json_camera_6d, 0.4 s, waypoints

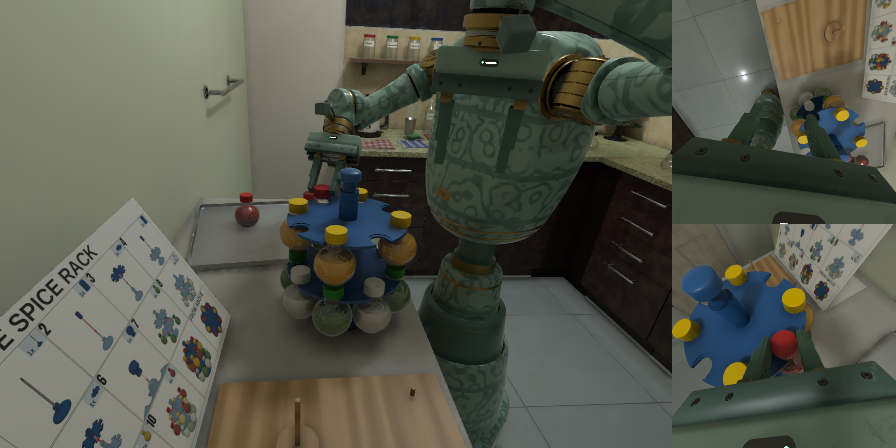R -27 -75 793, -23 90 -38, -96 -15 23, 35. L 163 -81 471, -5 90 43, -93 -20 31, 60. Base. Camera 510, 4 -90 -42
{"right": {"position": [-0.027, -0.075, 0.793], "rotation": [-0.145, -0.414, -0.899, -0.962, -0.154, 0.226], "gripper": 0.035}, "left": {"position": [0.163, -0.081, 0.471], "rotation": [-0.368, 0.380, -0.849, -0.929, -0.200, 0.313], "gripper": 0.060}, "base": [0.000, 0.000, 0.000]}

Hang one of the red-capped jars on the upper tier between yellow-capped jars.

{"right": {"position": [-0.016, -0.070, 0.798], "rotation": [-0.145, -0.415, -0.898, -0.962, -0.153, 0.226], "gripper": 0.025}, "left": {"position": [0.163, -0.081, 0.471], "rotation": [-0.368, 0.380, -0.849, -0.928, -0.200, 0.313], "gripper": 0.060}, "base": [0.000, 0.000, 0.000]}
